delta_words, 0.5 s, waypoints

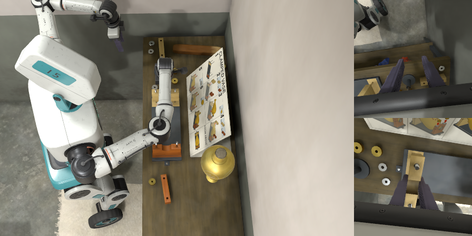R -27 1670 884, 0 100 0, 3 0 -100, 26. L -244 1591 1113, 10 100 0, -3 0 100, 46. Base. Camera 1769, 2 91 41, 100 -2 0

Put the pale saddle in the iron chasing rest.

R down 35 tipaway 0 open 15 L right 0 B500500500
